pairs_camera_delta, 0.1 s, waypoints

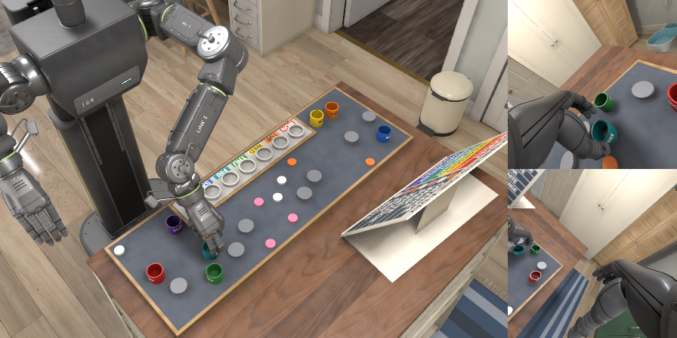R -386 92 963, 3 62 78, 67 57 -48, 81, tips 13 -10 103, 18 89 104, 3 90 105, -11 90 102, -24 88 86. L -111 169 1191, 3 63 78, -66 -57 49, 50, tips 13 -8 104, 20 -71 105, 5 -71 105, -8 -34 56, -18 -33 50. Camera 1106, -3 -63 -78

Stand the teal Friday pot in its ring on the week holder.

R: position x=+0 y=+0 z=+0 | L: position x=+7 y=+3 z=+4 rotation rx=-0.2 ry=-5.0 rz=-6.2 grip=+1 thumb thumb_x=+0 thumb_y=+0 thumb_z=+0 index index_x=+0 index_y=+1 index_z=+0 middle middle_x=+0 middle_y=+0 middle_z=+0 ring ring_x=+1 ring_y=+0 ring_z=+0 little little_x=+0 little_y=+0 little_z=+0
